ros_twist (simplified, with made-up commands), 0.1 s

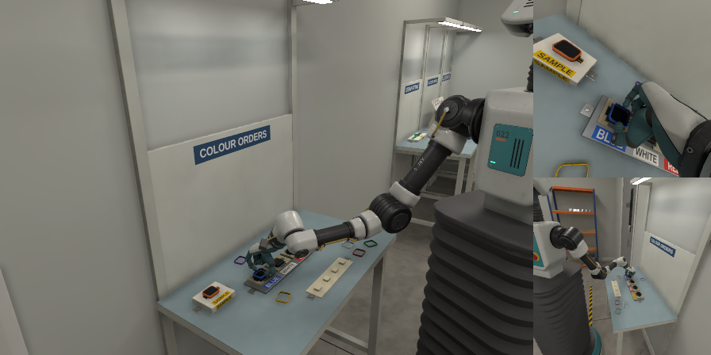R 528 -426 27, 2 2 -100, 47 -88 -1, 20, tips 17 22 107, 17 70 108, 7 45 63, -10 43 56, -22 42 51. Base. Camera 887 488 694, -37 -87 -33, -91 41 -4

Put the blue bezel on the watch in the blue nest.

twist: {linear: {x: 0.002, y: 0.000, z: -0.015}, angular: {x: 0.00, y: 0.00, z: 0.00}}
gripper: {position: 0.005}
thumb: {thumb_x: 0.000, thumb_y: 0.000, thumb_z: 0.000}
index: {index_x: 0.000, index_y: 0.000, index_z: 0.000}
middle: {middle_x: 0.000, middle_y: 0.000, middle_z: 0.000}
ring: {ring_x: 0.000, ring_y: 0.000, ring_z: 0.000}
little: {little_x: 0.000, little_y: 0.000, little_z: 0.000}
cmd_vel: {linear: {x: 0.000, y: 0.000}, angular: {z: 0.00}}
